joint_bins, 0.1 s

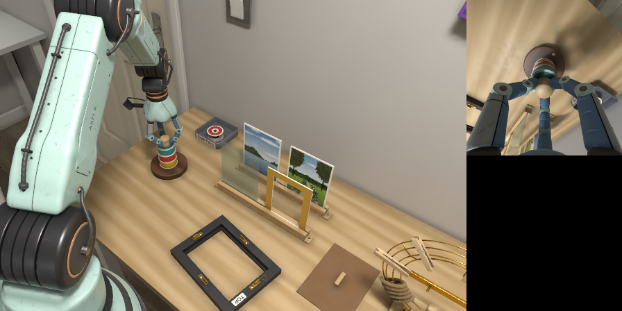R joints -46 41 94 -8 41 36, 359 393 116, 0 -1 -100, 96 28 0, 23, tips 0 -19 146, 17 9 146, -17 11 146. Torso joints 286. Base. Camera 12 -429 841, 43 60 -67, 81 -59 -1

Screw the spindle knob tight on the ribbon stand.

128 128 129 127 127 156 14 128 128 128 128 128 128 128 128 128 128 128 128 128
